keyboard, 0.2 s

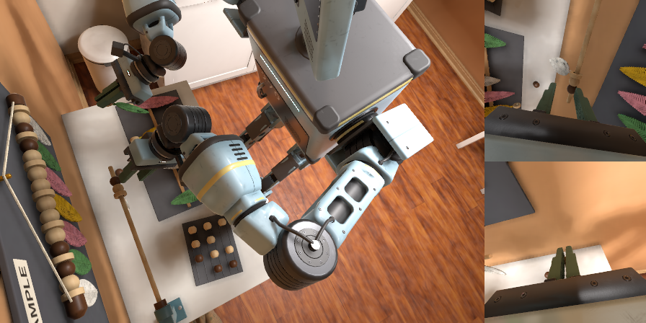R -223 699 414, -76 52 -39, -45 1 89, 5. L -122 682 218, -54 79 -27, -72 -61 -34, 36. Base. Camera 919, 17 92 36, 98 -19 0

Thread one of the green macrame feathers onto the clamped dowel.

R> d8 r5 s43 k4 j7 x5 L> d41 f13 s7 i2 e1 l5
